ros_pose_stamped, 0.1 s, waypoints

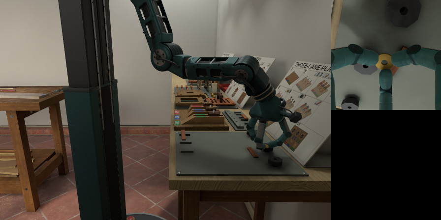R 506 -140 26, 0 0 -100, -100 -9 0, 20, tips 0 -20 136, 15 9 136, -15 9 136. Base. Camera 356 -823 321, -21 94 -26, 98 21 -1
pose: {position: {x: 0.5058, y: -0.1402, z: 0.0259}, orientation: {x: -0.738, y: 0.675, z: 0.000, w: 0.001}}
gripper: {position: 0.0197}
thumb: {thumb_x: 0.0000, thumb_y: -0.0197, thumb_z: 0.1365}
index: {index_x: 0.0148, index_y: 0.0085, index_z: 0.1361}
middle: {middle_x: -0.0153, middle_y: 0.0088, middle_z: 0.1359}
base: {forward: 0.0000, left: 0.0000, turn_left: 0.000}

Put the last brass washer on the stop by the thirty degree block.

pose: {position: {x: 0.4819, y: -0.1017, z: 0.0418}, orientation: {x: -0.772, y: 0.636, z: 0.000, w: 0.001}}
gripper: {position: 0.0050}
thumb: {thumb_x: 0.0000, thumb_y: -0.0177, thumb_z: 0.1347}
index: {index_x: 0.0110, index_y: 0.0057, index_z: 0.1338}
middle: {middle_x: -0.0115, middle_y: 0.0069, middle_z: 0.1337}
base: {forward: 0.0000, left: 0.0000, turn_left: 0.001}
